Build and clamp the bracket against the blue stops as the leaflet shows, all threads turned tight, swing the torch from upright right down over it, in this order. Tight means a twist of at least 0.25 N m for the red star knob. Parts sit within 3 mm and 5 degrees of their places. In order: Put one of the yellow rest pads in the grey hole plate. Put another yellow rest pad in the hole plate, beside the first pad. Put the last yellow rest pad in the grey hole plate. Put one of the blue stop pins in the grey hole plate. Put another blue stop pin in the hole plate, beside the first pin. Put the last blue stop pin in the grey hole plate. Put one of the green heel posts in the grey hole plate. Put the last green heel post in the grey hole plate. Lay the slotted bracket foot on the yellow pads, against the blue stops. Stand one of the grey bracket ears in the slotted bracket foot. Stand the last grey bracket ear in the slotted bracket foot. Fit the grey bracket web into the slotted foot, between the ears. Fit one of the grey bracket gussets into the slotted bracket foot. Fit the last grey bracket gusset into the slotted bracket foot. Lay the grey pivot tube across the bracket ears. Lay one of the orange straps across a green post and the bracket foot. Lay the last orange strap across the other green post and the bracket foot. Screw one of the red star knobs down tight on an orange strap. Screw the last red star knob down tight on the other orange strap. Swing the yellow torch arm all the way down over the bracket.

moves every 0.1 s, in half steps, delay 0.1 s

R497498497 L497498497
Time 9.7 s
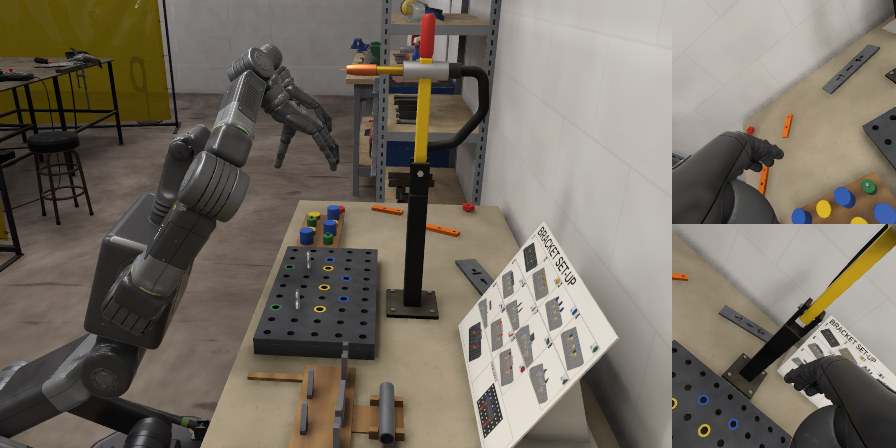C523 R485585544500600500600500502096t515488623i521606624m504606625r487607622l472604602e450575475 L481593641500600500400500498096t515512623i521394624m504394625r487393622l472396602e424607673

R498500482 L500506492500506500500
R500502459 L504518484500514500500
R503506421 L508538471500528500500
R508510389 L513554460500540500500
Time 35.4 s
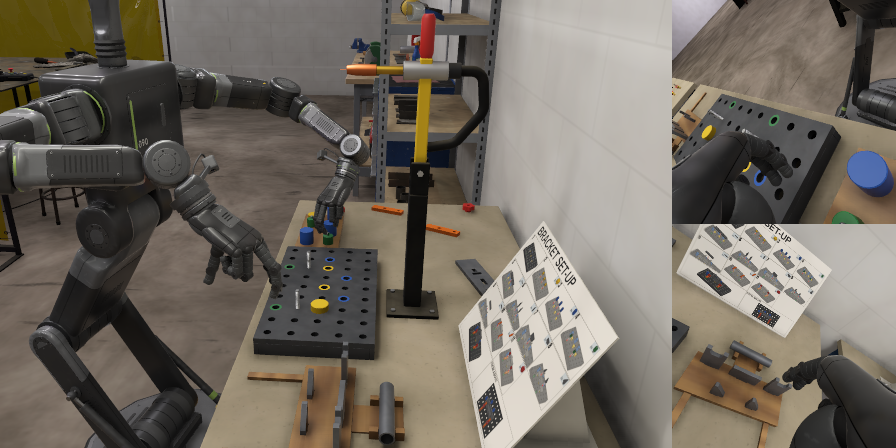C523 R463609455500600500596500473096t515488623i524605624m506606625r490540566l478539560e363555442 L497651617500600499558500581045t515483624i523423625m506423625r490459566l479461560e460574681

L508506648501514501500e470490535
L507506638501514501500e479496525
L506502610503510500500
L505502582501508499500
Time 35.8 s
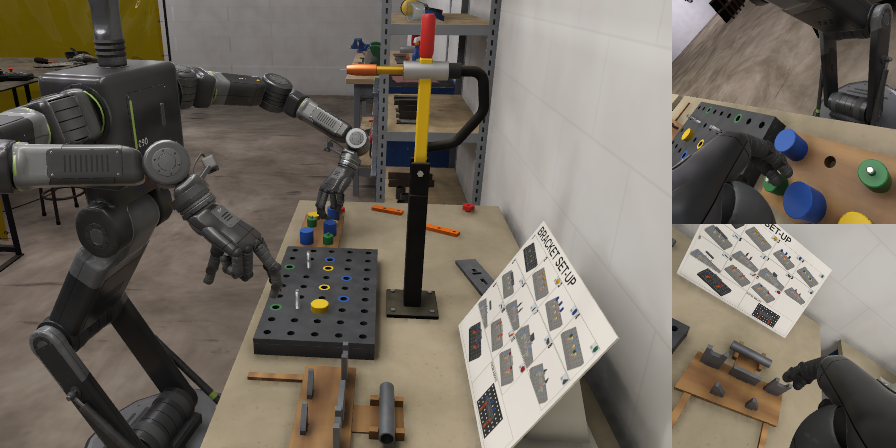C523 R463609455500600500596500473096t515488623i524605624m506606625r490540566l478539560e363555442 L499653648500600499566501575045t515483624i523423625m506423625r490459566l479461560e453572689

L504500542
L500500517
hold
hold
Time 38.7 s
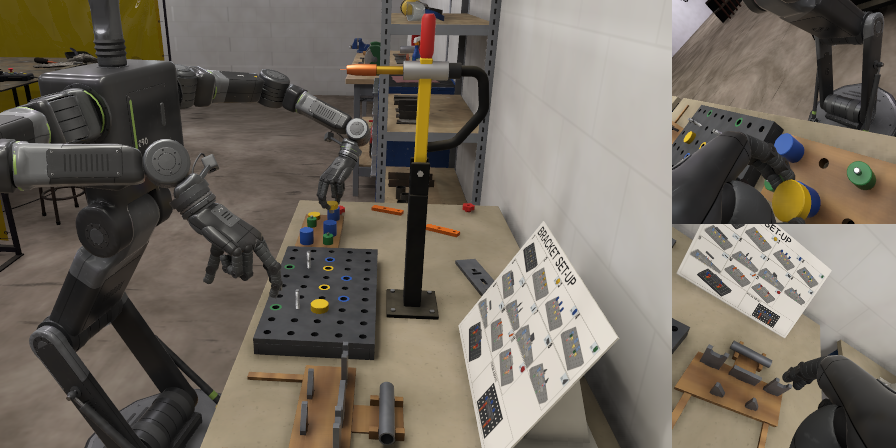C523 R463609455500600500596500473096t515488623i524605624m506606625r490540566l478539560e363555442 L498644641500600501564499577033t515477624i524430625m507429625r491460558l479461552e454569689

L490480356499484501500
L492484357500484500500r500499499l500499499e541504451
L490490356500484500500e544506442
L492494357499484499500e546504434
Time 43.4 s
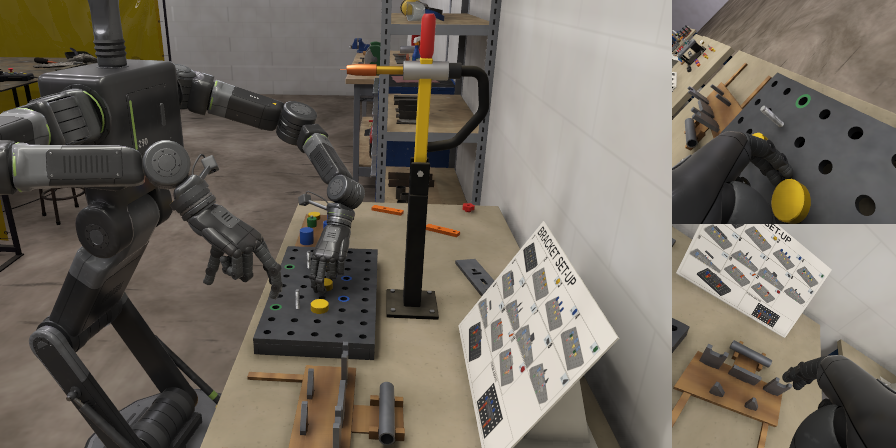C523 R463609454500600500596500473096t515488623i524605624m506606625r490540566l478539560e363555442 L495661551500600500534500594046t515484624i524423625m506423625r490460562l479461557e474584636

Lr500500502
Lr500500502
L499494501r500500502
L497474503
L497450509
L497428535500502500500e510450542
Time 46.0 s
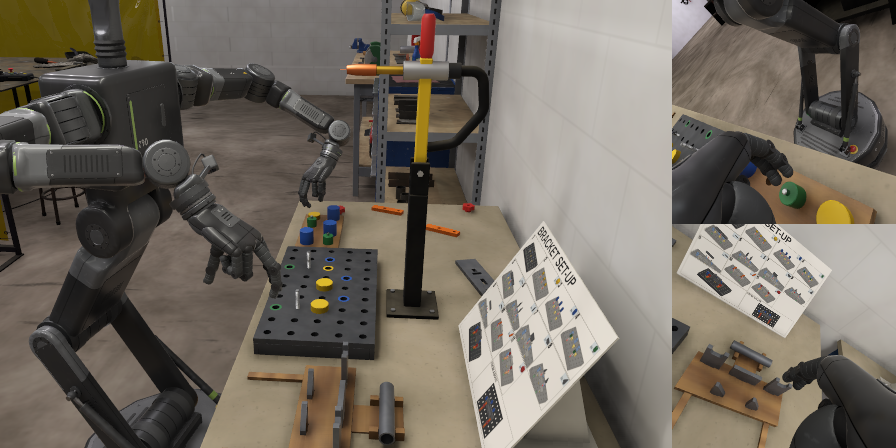C523 R463609455500600500596500472096t515488623i524605624m506606625r490540566l478539560e363555442 L484652668500600500566500575046t515484624i524423625m506423625r490460566l478461559e439567700

L499500516
hold
hold
hold
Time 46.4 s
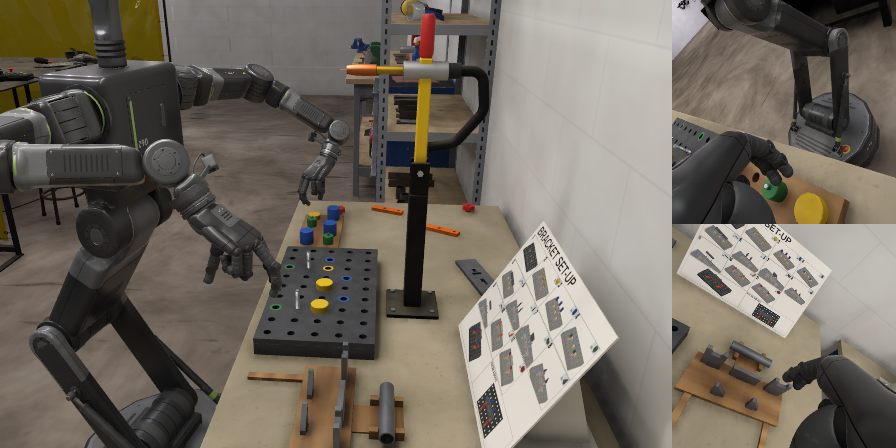C523 R463609455500600500596500473096t515488623i524605624m506606625r490540566l478539560e363555442 L484653673500600500567500574046t515484624i524423625m506423625r490460566l478461559e439567701

hold
hold
L501500499
hold
hold
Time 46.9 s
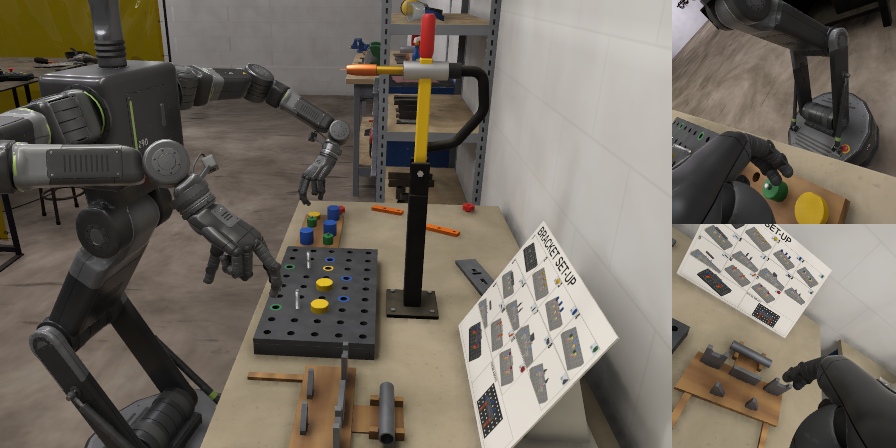C523 R463609455500600500596500473096t515488623i524605624m506606625r490540566l478539560e363555442 L484653673500600500567500574046t515484624i524423625m506423625r490460566l478461559e439568701

hold
L499516499
L500532497
L501546499
L501544499501500499500
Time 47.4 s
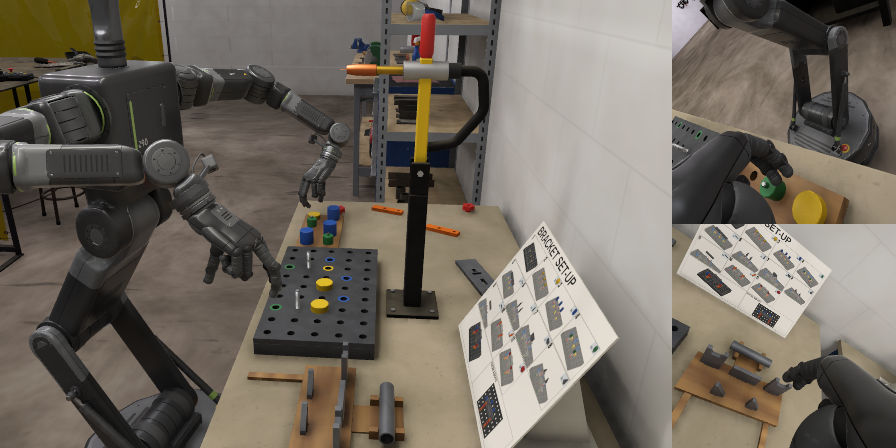C523 R463609455500600500596500473096t515488623i524605624m506606625r490540566l478539560e363555442 L484657673500600500567500574046t515484624i524423625m506423625r490460566l478461559e441570699

L500542500
L500536500t500497500i500502500m500502500
L500522500t500495500i500505500m500505500
hold
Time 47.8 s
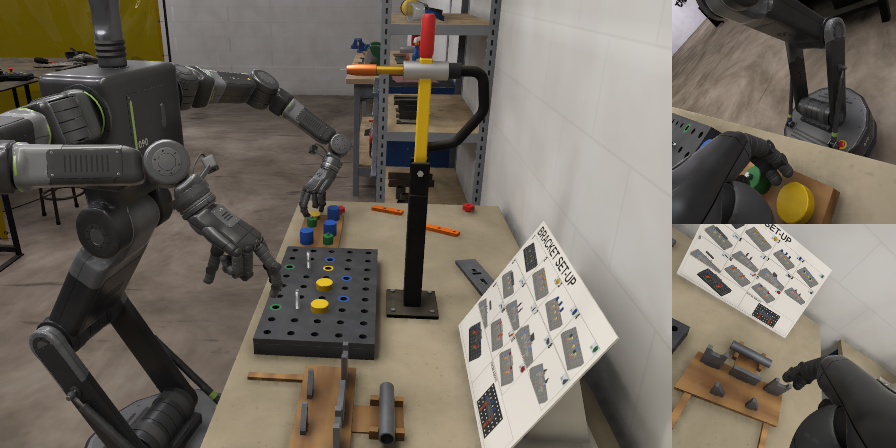C523 R463609455500600500596500473096t515488623i524605624m506606625r490540566l478539560e363555442 L484665673500600500567500574044t515483624i524423625m506424625r490460566l478461559e443573697

Lt500496500i500505500m500505500
Lt500496500i500504500m500505500
Li500504500m499500500
Lt500499500i499500500m500501500
Lt500493499i499502500m500503499r500500499
Lt501487497i499505499m500507498r500500497l501500497
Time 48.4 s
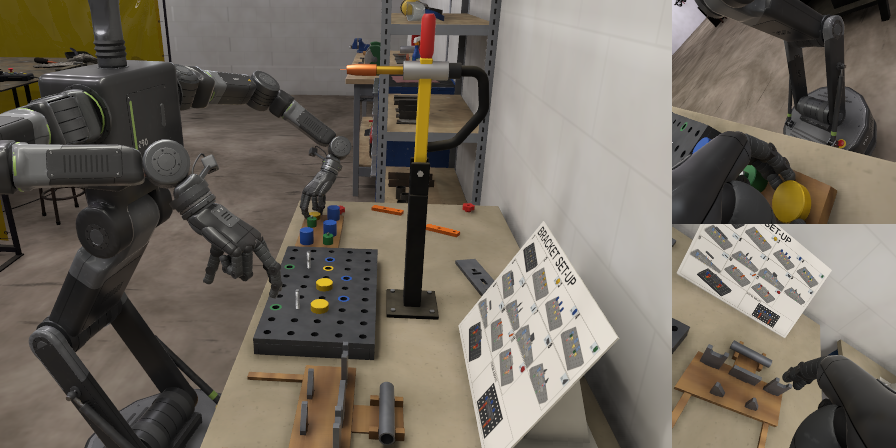C523 R463609455500600500596500473096t515488623i524605624m506606625r490540566l478539560e363555442 L484665673501600500567499574036t515479625i524429625m506428625r490460566l478461559e443573697

Lt501488498m500506498
L499494499t501488497i500507498m500507498r500500497
L499474499r500500497l501500498
L500446497l501500498
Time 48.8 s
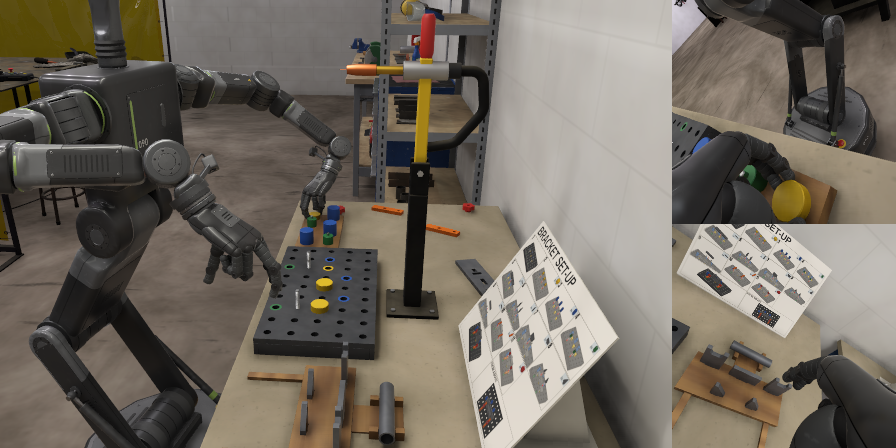C523 R463609455500600500596500473096t515488623i524605624m506606625r490540566l478539560e363555442 L484665673500600500568499574033t515478624i524430625m506429625r490460562l479461556e443573697

L502410486i499506499r500500497l500500498
L502386469500498500500t501487497m500507498r500500497l500500498
L505386433501492501500t501485497i499507499l500500498
L508404401500488503500t501483497i499508499m500508498r500499498l500499498e503478500
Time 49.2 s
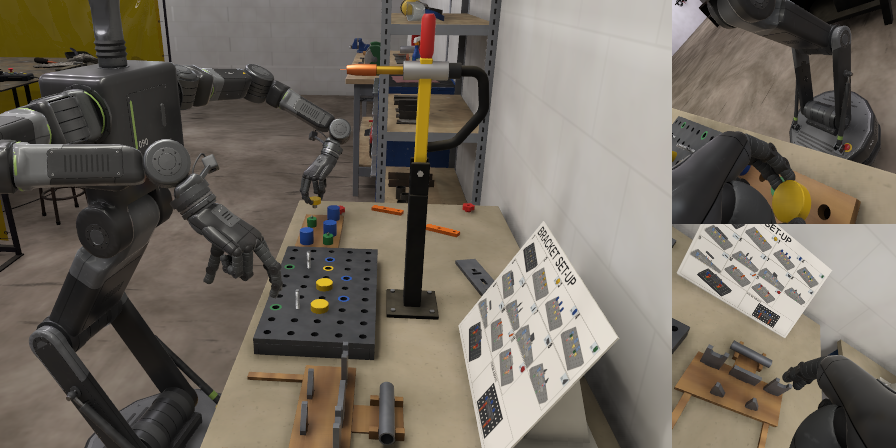C523 R463609455500600500596500473096t515488623i524605624m506606625r490540566l478539560e363555442 L485646667501600501566499575033t515478624i524430625m507429625r490460559l479461553e438566702

L513440372499486501500t501483496m499509497r500499498e525486485
L517466357499484501500i499509498l500499499
L517490351500482500500r500499499l500499499
L516498350500482500500
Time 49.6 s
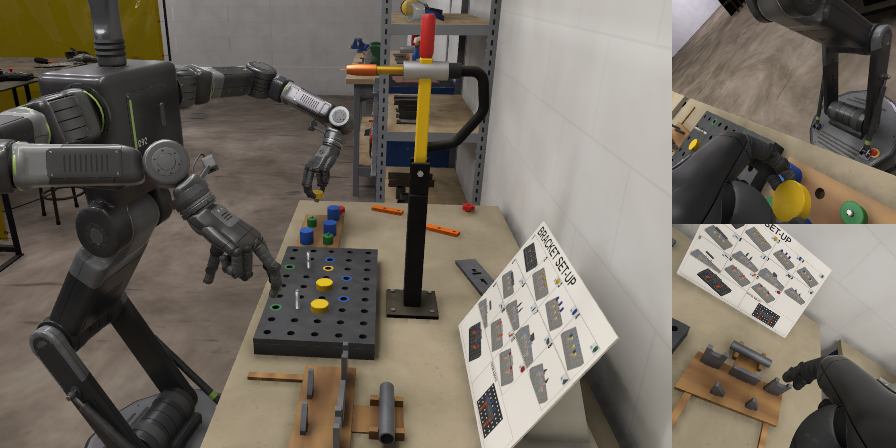C523 R463609455500600500596500473096t515488623i524605624m506606625r490540566l478539560e363555442 L488638646500600501559499580032t515477624i524430626m506429625r490460557l479459552e442565699

L514506351499482499500
L514512351499482499500r499499499l500499499e565518437
L516518352499482499500e564520429
L517524354499482499500e566520419
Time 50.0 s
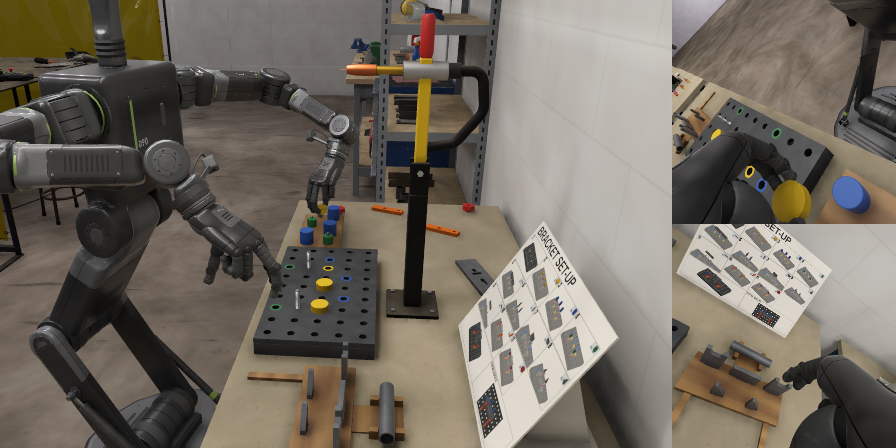C523 R463609455500600500596500473096t515488623i524605624m506606625r490540566l478539560e364555442 L491640618500600501550499587032t515477624i524430625m506430625r490458556l478458551e453568689

L516530355499482499500r500498500e561526412
L516534358499482499500e557524408
L515534365499482499500e551528402
L513536378499484499500e540526408
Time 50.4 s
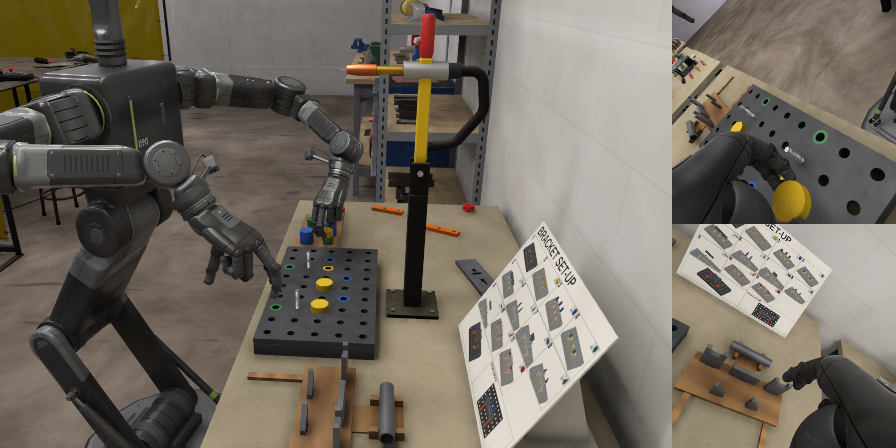C523 R463609454500600500596500472096t515488623i524605624m506606625r490540566l478539560e363555442 L495647587499600501538499592032t515477624i524430625m506430625r490457556l478458551e468574669

L508542416e525526430
L504546457499494499500
L501534490
hold
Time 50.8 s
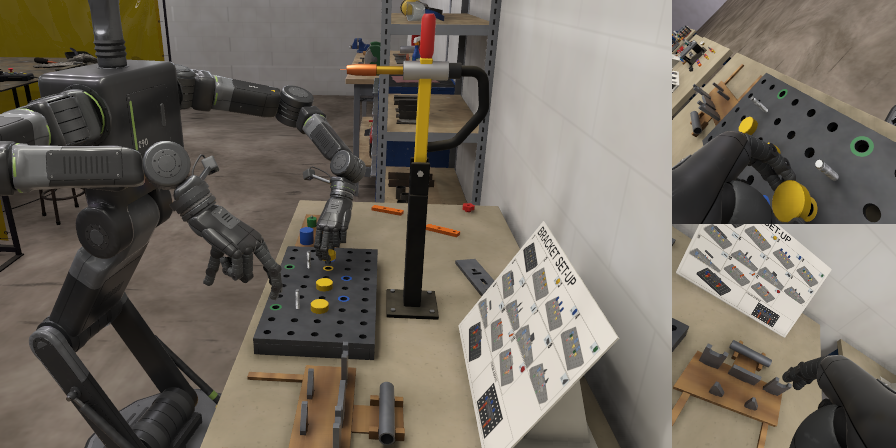C523 R463609454500600500596500473096t515488623i524605624m506606625r490540566l478539560e363555442 L497654575499600501534499594032t515477624i524430625m506430625r490457556l478458551e471577659

hold
hold
hold
hold
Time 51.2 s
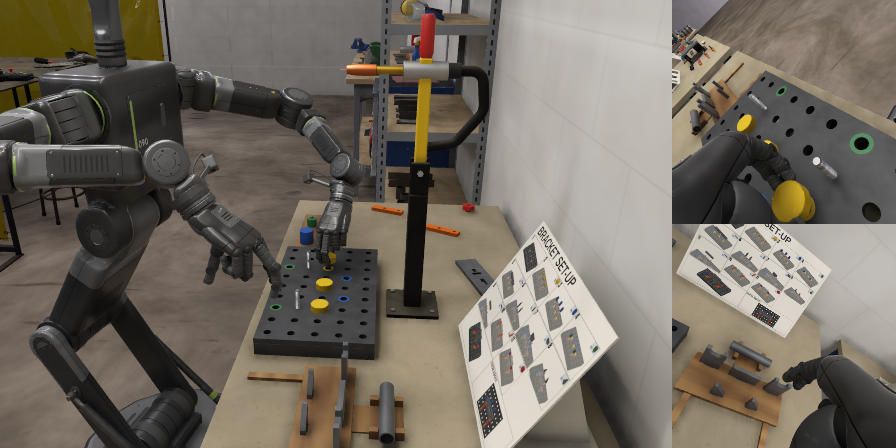C523 R463609454500600500596500472096t515488623i524605624m506606625r490540566l478539560e363555442 L497655575500600500533500594032t515477624i524430625m506430625r490457556l478458551e471579659

hold
L499496504
hold
L499496504
hold
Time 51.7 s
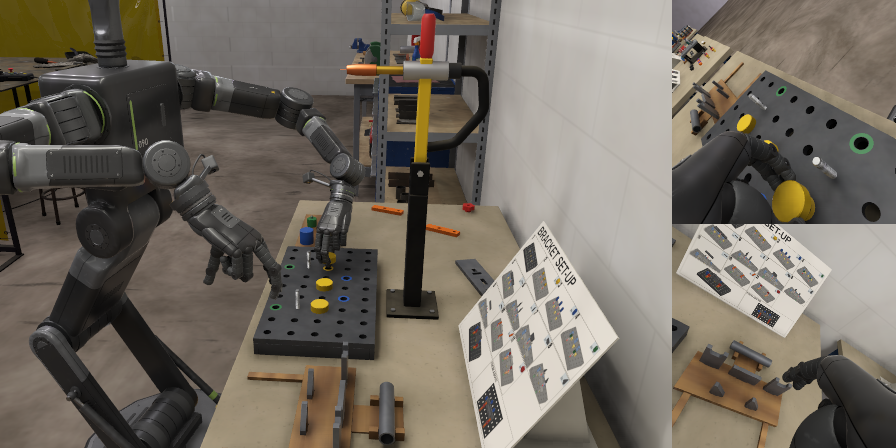C523 R463609454500600500596500473096t515488623i524605624m506606625r490540566l478539560e363555442 L497655575500600500533500594032t515477624i524430625m506430625r490457556l478458551e471578659

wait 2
L500500503
L499502501i498509498m501508498
L499506501
L499508501
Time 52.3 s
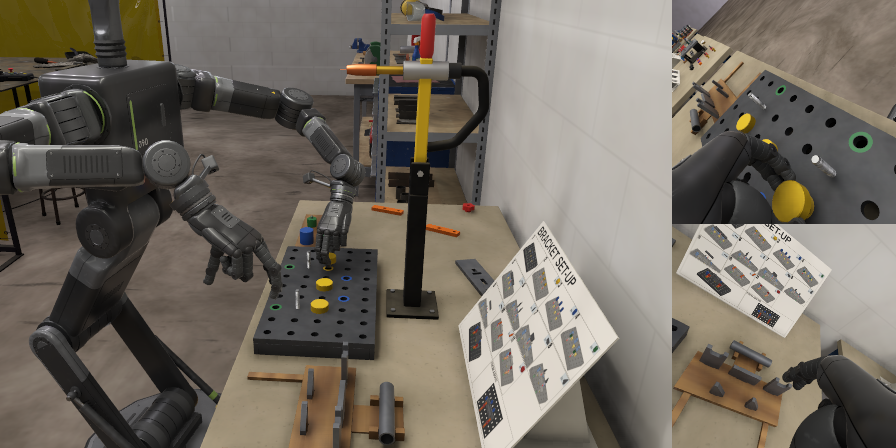C523 R463609454500600500596500473096t515488623i524605624m506606625r490540566l478539560e363555442 L497655576500600500533500594032t515477624i524430625m506429625r490457556l478458551e471579659

L500510503
L499510501
L499510501
L499510501
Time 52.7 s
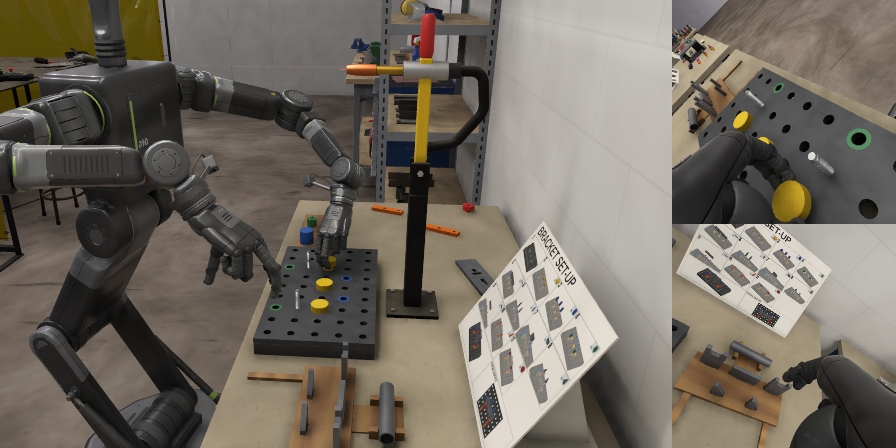C523 R463609454500600500596500473096t515488623i524605624m506606625r490540566l478539560e363555442 L497658576500600501533500594033t515477624i524430625m507429625r490457556l478458551e471580658

L499508501
L499508501
L499508501
L499506501
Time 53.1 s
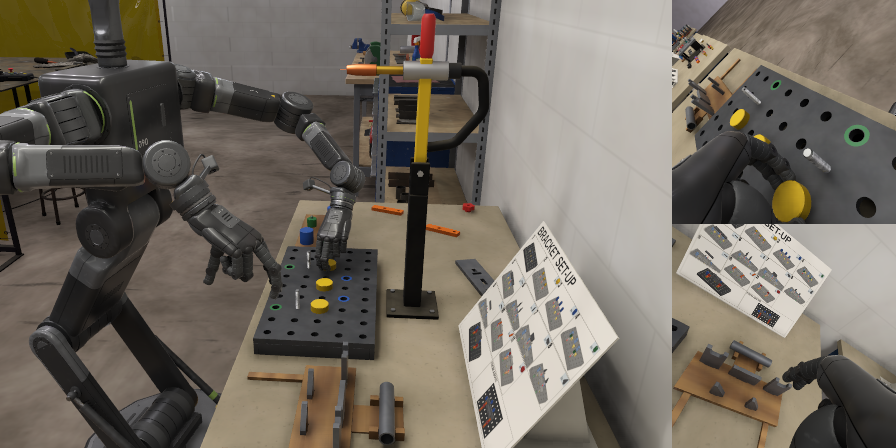C523 R463609454500600500596500473096t515488623i524605624m506606625r490540566l478539560e363555442 L497660575500600501533500594033t515477624i524430625m507429625r490457556l478458551e471581658

hold
L499502504
hold
hold
L499498501
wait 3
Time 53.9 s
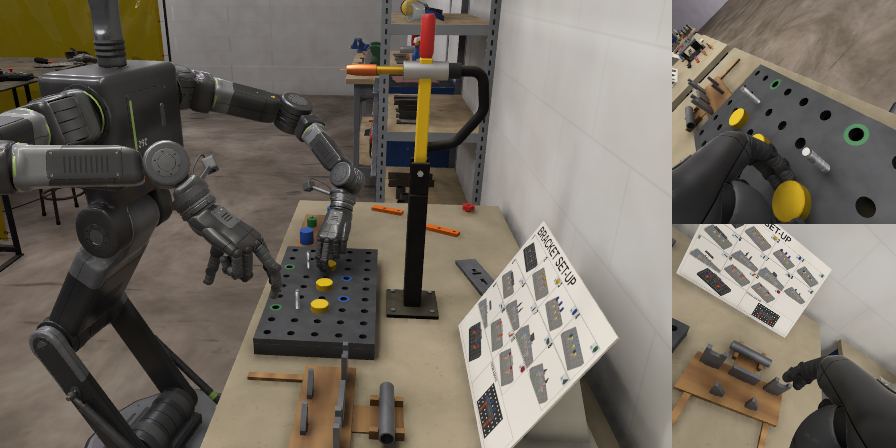C523 R463609454500600500596500473096t515488623i524605624m506606625r490540566l478539560e363555442 L497660575500600500533500594033t515478624i524430626m507429626r490457556l478458551e471582657

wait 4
Lt501488498i499506499m500506499
L500500503t500496500i500502500m500502500
L499502504t500501500i500499500m500499500
Lt500501500i500499500m500499500
Lt500502500i500498500m500498500
Lt500502500i500498500m500498500
Lt500505500i500494500m500494500r500501502l500501501
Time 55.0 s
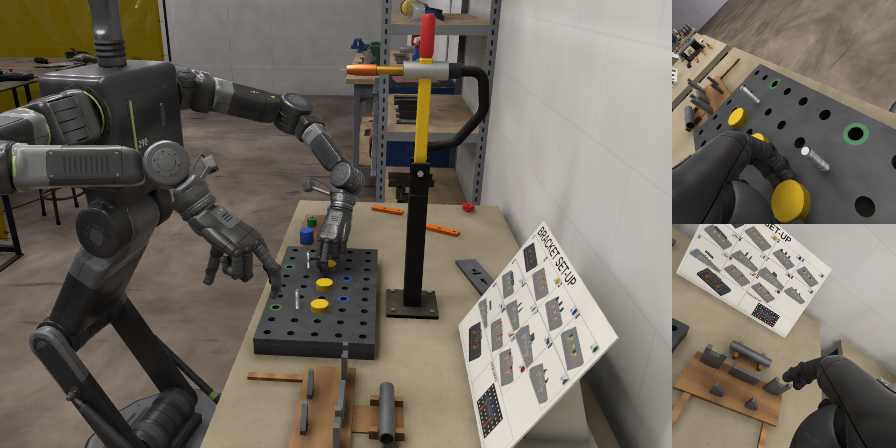C523 R463609454500600500596500473096t515488623i524605624m506606625r490540566l478539560e363555442 L497661575500600500533500594037t515480625i524428626m507428626r490457556l478458551e471582657

Lt500504500i499493500m500494500r500502503l500502504
Lm500494500r500502507l501503504
Li499496500r500501504l501502505
Lm499497500r500500504
